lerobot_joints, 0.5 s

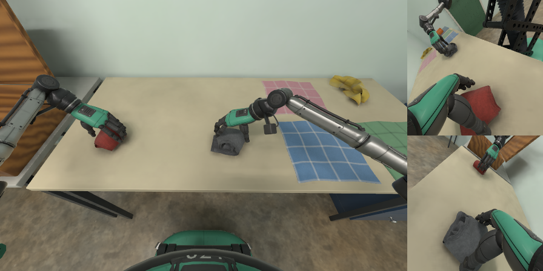R joints 55 47 -59 99 84 -61 -37, 483 -108 822, -1 0 -100, 26 97 -1, 96, tips 15 -12 123, 21 106 124, 4 106 125, -13 107 122, -28 103 103. L joints 45 47 -23 64 87 -103 -99, 486 376 820, -1 1 -100, 19 98 0, 96, tips 15 12 123, 21 -105 125, 4 -106 126, -13 -107 122, -28 -104 102. Torso joints 240. Base. Head 0 45. Camera 136 0 1284, 61 0 -79, 0 -100 0
{"right_j1.pos": 54.8, "right_j2.pos": 47.5, "right_j3.pos": -58.9, "right_j4.pos": 99.2, "right_j5.pos": 83.8, "right_j6.pos": -61.1, "right_j7.pos": -36.8, "right_grip.pos": 100, "right_thumb_x.pos": 14.5, "right_thumb_y.pos": -12.2, "right_thumb_z.pos": 123.0, "right_index_x.pos": 21.0, "right_index_y.pos": 105.7, "right_index_z.pos": 124.2, "right_middle_x.pos": 3.8, "right_middle_y.pos": 105.9, "right_middle_z.pos": 125.5, "right_ring_x.pos": -12.7, "right_ring_y.pos": 106.6, "right_ring_z.pos": 121.8, "right_little_x.pos": -27.6, "right_little_y.pos": 102.7, "right_little_z.pos": 103.1, "left_j1.pos": 45.1, "left_j2.pos": 46.8, "left_j3.pos": -22.7, "left_j4.pos": 64.5, "left_j5.pos": 86.5, "left_j6.pos": -103.0, "left_j7.pos": -99.4, "left_grip.pos": 100, "left_thumb_x.pos": 15.1, "left_thumb_y.pos": 12.3, "left_thumb_z.pos": 123.0, "left_index_x.pos": 21.2, "left_index_y.pos": -104.5, "left_index_z.pos": 124.6, "left_middle_x.pos": 3.8, "left_middle_y.pos": -106.2, "left_middle_z.pos": 125.6, "left_ring_x.pos": -12.6, "left_ring_y.pos": -106.7, "left_ring_z.pos": 121.6, "left_little_x.pos": -27.7, "left_little_y.pos": -104.1, "left_little_z.pos": 102.3, "t1.pos": 240.0, "forward.pos": 0.0, "left.pos": 0.0, "turn_left.pos": 0.0, "pan.pos": 0.1, "tilt.pos": 45.0}

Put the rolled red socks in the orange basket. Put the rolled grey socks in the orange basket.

{"right_j1.pos": 52.9, "right_j2.pos": 47.1, "right_j3.pos": -59.2, "right_j4.pos": 97.7, "right_j5.pos": 83.7, "right_j6.pos": -59.1, "right_j7.pos": -38.8, "right_grip.pos": 100, "right_thumb_x.pos": 14.7, "right_thumb_y.pos": -11.3, "right_thumb_z.pos": 123.1, "right_index_x.pos": 20.9, "right_index_y.pos": 104.9, "right_index_z.pos": 124.2, "right_middle_x.pos": 3.8, "right_middle_y.pos": 106.1, "right_middle_z.pos": 125.5, "right_ring_x.pos": -12.6, "right_ring_y.pos": 106.9, "right_ring_z.pos": 121.1, "right_little_x.pos": -27.7, "right_little_y.pos": 103.8, "right_little_z.pos": 102.2, "left_j1.pos": 44.7, "left_j2.pos": 45.7, "left_j3.pos": -23.4, "left_j4.pos": 61.8, "left_j5.pos": 85.4, "left_j6.pos": -101.6, "left_j7.pos": -102.2, "left_grip.pos": 100, "left_thumb_x.pos": 15.3, "left_thumb_y.pos": 11.5, "left_thumb_z.pos": 123.1, "left_index_x.pos": 21.2, "left_index_y.pos": -106.2, "left_index_z.pos": 124.4, "left_middle_x.pos": 3.9, "left_middle_y.pos": -105.8, "left_middle_z.pos": 125.5, "left_ring_x.pos": -12.6, "left_ring_y.pos": -106.6, "left_ring_z.pos": 121.7, "left_little_x.pos": -28.5, "left_little_y.pos": -103.5, "left_little_z.pos": 102.4, "t1.pos": 240.0, "forward.pos": 0.0, "left.pos": -0.2, "turn_left.pos": 0.0, "pan.pos": 0.1, "tilt.pos": 45.0}
